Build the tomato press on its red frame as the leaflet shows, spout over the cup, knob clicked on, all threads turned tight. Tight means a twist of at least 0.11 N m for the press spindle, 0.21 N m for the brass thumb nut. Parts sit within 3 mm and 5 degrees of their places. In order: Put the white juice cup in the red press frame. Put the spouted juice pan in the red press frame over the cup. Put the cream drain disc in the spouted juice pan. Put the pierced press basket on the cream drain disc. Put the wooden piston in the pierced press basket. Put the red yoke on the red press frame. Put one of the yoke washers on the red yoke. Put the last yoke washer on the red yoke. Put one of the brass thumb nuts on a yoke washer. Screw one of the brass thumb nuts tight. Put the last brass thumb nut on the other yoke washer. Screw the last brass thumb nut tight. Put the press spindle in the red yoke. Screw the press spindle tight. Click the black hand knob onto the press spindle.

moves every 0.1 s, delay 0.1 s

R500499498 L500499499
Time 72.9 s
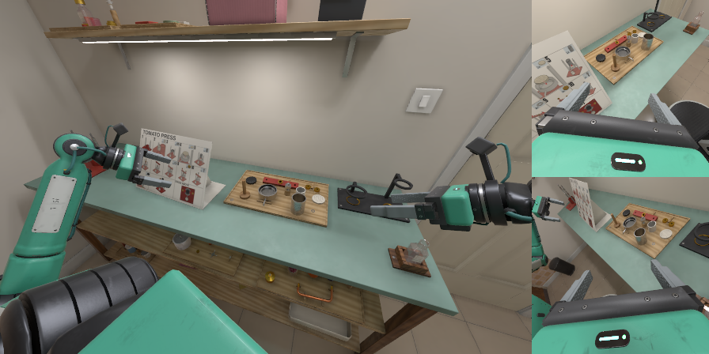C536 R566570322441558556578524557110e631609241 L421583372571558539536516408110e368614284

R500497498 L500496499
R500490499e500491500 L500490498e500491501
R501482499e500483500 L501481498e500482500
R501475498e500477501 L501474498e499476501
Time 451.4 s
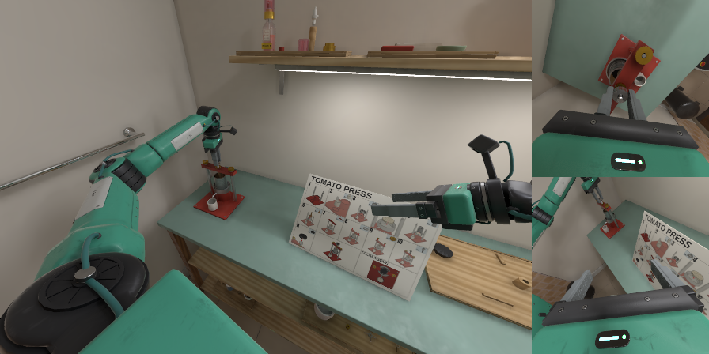C536 R566569322441558556578525557110e630609241 L444609428500600500481500402026e397573349

L499499499500528500500
L499499499500528500500
L499499499500528500500
L501499498500490500500
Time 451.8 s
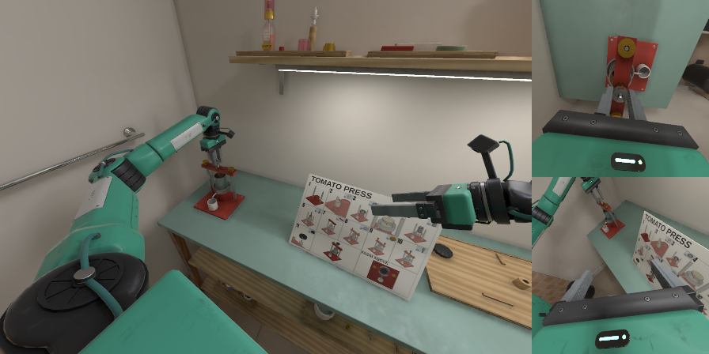C536 R566569322441558556578524557110e630609241 L443609428500600500445500417027e397572349

hold
hold
hold
hold
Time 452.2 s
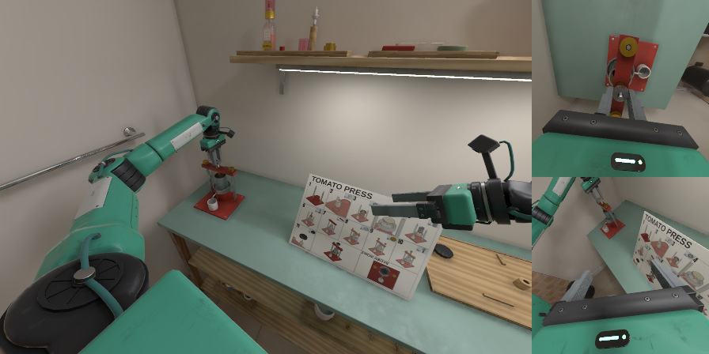C536 R566569322441558556578524557110e631609240 L443609428500600500456500410026e397573349

L502499498500502500500
L502499498500505500500
hold
hold
hold
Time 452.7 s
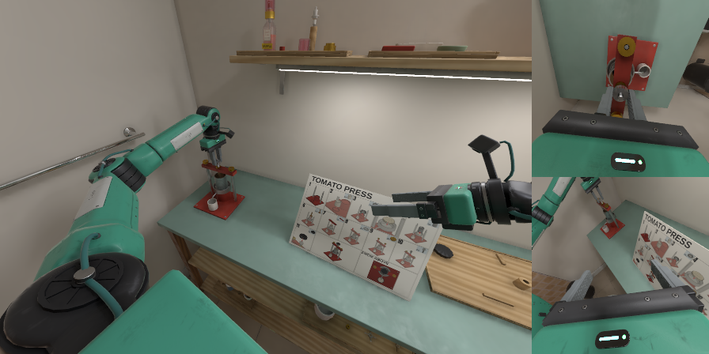C536 R566569322441558556578524557110e631609240 L443609428500600500452500412026e397573349

L502499497500508500500
L502499497500515500500
L502499497500518500500
L502499497500517500500
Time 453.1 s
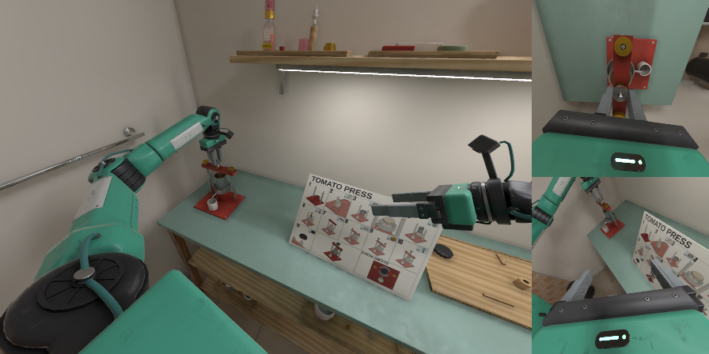C536 R566569322441558556578525557110e631609240 L443609428500600500441500419026e397572349

L502499497500511500500
hold
hold
L501499498500501500510
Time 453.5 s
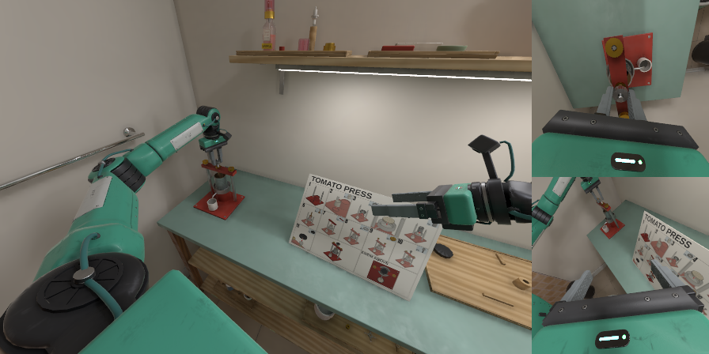C536 R566569322441558556578525557110e631609240 L443609428500600500432500427026e397572349

L501499498500501500507
hold
hold
hold
hold
